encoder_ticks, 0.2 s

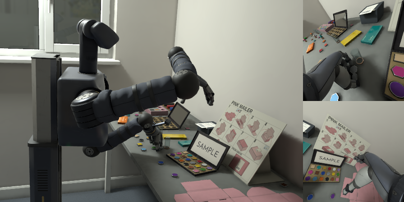R joints 110 14 -81 98 -106 97 -97, 508 35 318, 0 0 -100, 100 0 0, 96, tips 15 -12 123, 21 106 124, 4 106 125, -13 107 122, -28 104 102. L joints -5 5 -11 133 -34 -105 72, 408 272 -3, 24 -5 -97, -33 -94 -3, 17, tips 17 -24 106, 17 -69 108, 6 -44 74, -10 -40 66, -22 -40 60. Torso joints 599. Base. Camera 124 -1328 659, 13 96 -24, 99 -12 6
3298,2202,1123,3167,843,3149,940,96,15,-12,123,21,106,124,4,106,125,-13,107,122,-28,104,102,1991,2110,1923,3558,1664,855,2869,17,17,-24,106,17,-69,108,6,-44,74,-10,-40,66,-22,-40,60,599,0,0,2048

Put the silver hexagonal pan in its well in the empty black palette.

3298,2202,1123,3167,843,3149,940,96,15,-12,123,21,106,124,4,106,125,-13,107,122,-28,104,102,1990,2111,1922,3557,1664,857,2870,13,17,-26,106,17,-64,108,6,-43,74,-10,-40,66,-21,-40,60,599,0,0,2048
